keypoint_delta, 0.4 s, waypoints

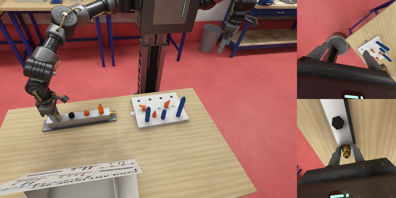R -404 665 485, 0 100 0, 21 0 -98, 36. L 430 391 791, 0 100 0, -60 0 -80, 110. Base. Camera 729, 6 72 69, 100 -8 0

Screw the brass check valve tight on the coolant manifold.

R500500500503501463496501536 L500500500 B500500500
